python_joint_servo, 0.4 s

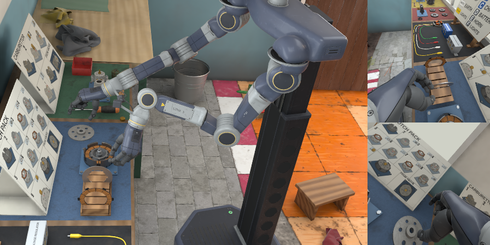R joints 47 43 -83 69 -5 -31 57, 661 -237 93, 39 -2 -92, 92 -4 40, 47, tips 15 4 124, 15 89 124, 6 44 74, -10 40 66, -21 39 60. L joints -30 32 10 74 -32 -87 119, 592 85 134, 50 -30 -81, -5 -94 32, 13, tips 15 -33 124, 24 -61 125, 7 -61 126, -10 -41 66, -21 -39 59. Torso joints 702. Base. Camera 851 1349 1233, -30 -75 -59, -95 30 10
right.servo_j([0.822, 0.747, -1.441, 1.203, -0.084, -0.538, 0.996])
right.gripper.move(0.047)
right.move_thumb(0.015, 0.004, 0.124)
right.move_index(0.015, 0.089, 0.124)
right.move_middle(0.006, 0.044, 0.074)
right.move_ring(-0.010, 0.040, 0.066)
right.move_little(-0.021, 0.039, 0.060)
left.servo_j([-0.523, 0.554, 0.169, 1.286, -0.563, -1.510, 2.083])
left.gripper.move(0.013)
left.move_thumb(0.015, -0.033, 0.124)
left.move_index(0.024, -0.061, 0.125)
left.move_middle(0.007, -0.061, 0.126)
left.move_ring(-0.010, -0.041, 0.066)
left.move_little(-0.021, -0.039, 0.059)
torso.move(0.702)
base.move(0.000, 0.000, 0.000)

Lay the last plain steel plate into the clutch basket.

right.gripper.move(0.048)
right.move_thumb(0.016, 0.004, 0.124)
left.servo_j([-0.496, 0.557, 0.073, 1.200, -0.734, -1.452, 1.995])
left.move_ring(-0.010, -0.041, 0.065)
left.move_little(-0.022, -0.040, 0.059)
